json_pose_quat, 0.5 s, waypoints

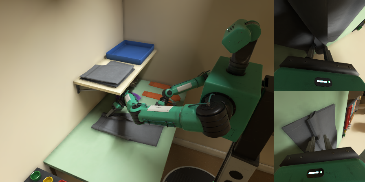R 450 -83 43, 4 79 -61, -10 61 79, 30. L 763 78 37, 44 63 -64, -13 75 65, 30. Base. Camera 63 836 953, 43 -71 -56, -85 -53 2
{"right": {"position": [0.450, -0.083, 0.043], "rotation": [0.039, -0.035, 0.896, 0.441], "gripper": 0.030}, "left": {"position": [0.763, 0.078, 0.037], "rotation": [0.233, 0.019, 0.907, 0.351], "gripper": 0.030}, "base": [0.000, 0.000, 0.000]}

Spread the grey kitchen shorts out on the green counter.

{"right": {"position": [0.465, -0.146, 0.056], "rotation": [0.049, -0.044, 0.927, 0.369]}, "left": {"position": [0.759, 0.027, 0.052], "rotation": [0.268, -0.002, 0.924, 0.272]}}
